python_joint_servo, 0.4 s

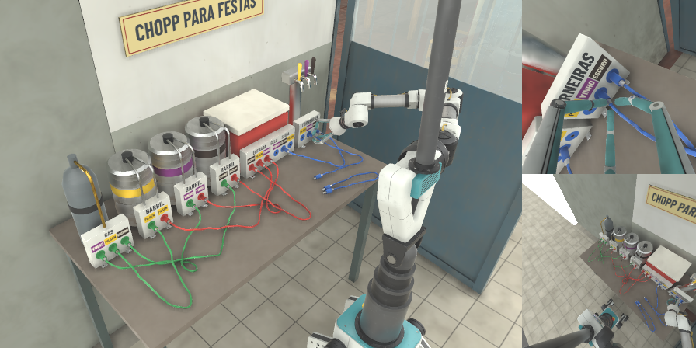R joints 94 74 -97 109 -130 46 49, 677 -350 855, 74 0 -67, -67 -7 -74, 18, tips 0 -11 195, 13 12 199, -12 11 199. Torso joints 269. Base. Camera -389 1072 1973, 56 -56 -61, -70 -71 1
arm.servo_j([1.637, 1.285, -1.687, 1.897, -2.275, 0.807, 0.852])
arm.gripper.move(0.018)
arm.move_thumb(0.000, -0.011, 0.195)
arm.move_index(0.013, 0.012, 0.199)
arm.move_middle(-0.012, 0.011, 0.199)
torso.move(0.269)
base.move(0.000, 0.000, 0.000)

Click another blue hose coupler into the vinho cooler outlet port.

arm.servo_j([1.727, 1.329, -1.651, 1.899, -1.989, 0.896, 0.579])
arm.gripper.move(0.033)
arm.move_thumb(0.000, -0.023, 0.199)
arm.move_index(0.019, 0.012, 0.200)
arm.move_middle(-0.019, 0.012, 0.200)
